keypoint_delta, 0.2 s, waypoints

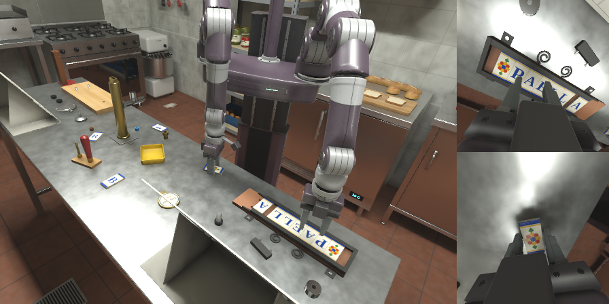R -18 626 825, 0 100 1, 32 -1 95, 43. L 265 561 498, 0 100 1, -94 -1 35, 43. Base. Camera 639, 3 55 83, 100 -6 0

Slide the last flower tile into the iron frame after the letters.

R500500500505501517495501485 B500500500
